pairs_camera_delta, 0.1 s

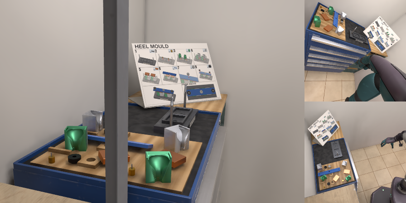R 522 -69 614, -3 97 25, -69 -20 69, 96, tips 15 -12 123, 21 106 124, 4 106 125, -13 107 122, -28 104 102. Base. Camera 357, 3 -97 -25

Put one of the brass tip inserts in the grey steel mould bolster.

position x=+1 y=+0 z=+1 rotation rx=-0.1 ry=+0.0 rz=+0.0 | base forward=+20 left=-40 turn_left=+2.6
